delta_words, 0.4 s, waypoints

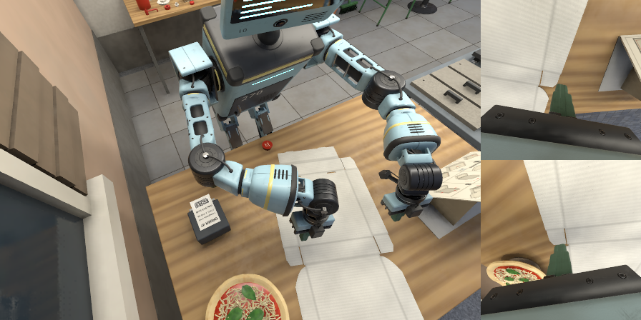R 169 728 150, -7 96 -26, 98 12 18, 0. L 475 725 207, 17 96 -22, 97 -13 19, 0. Base. Camera 835, -4 86 52, 100 4 0

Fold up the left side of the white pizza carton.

R up 1 away 1 tipaway 0 open 1 L up 1 away 1 tipaway 0 B546515451
